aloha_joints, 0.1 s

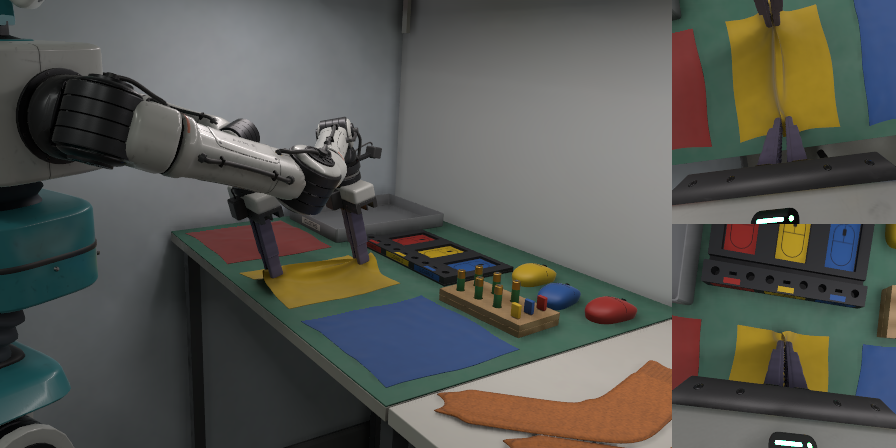R joints 68 21 -59 57 49 -87 53, 658 -234 35, 23 -11 -97, -42 -91 0, 3. L joints 86 -10 -99 69 76 -72 57, 486 -147 37, 24 -11 -96, -43 -90 0, 8. Torso joints 340. Base. Camera -463 -916 474, 80 53 -27, 56 -83 2
[1.493, -0.168, -1.735, 1.210, 1.327, -1.250, 0.996, 0.06, 1.184, 0.367, -1.036, 0.999, 0.849, -1.525, 0.933, 0.02, 0.340, 0.000, 0.000, 0.000]

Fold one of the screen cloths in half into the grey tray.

[1.521, -0.162, -1.705, 1.223, 1.347, -1.283, 0.992, 0.04, 1.211, 0.372, -1.023, 1.016, 0.858, -1.566, 0.933, 0.04, 0.340, 0.000, 0.000, 0.000]
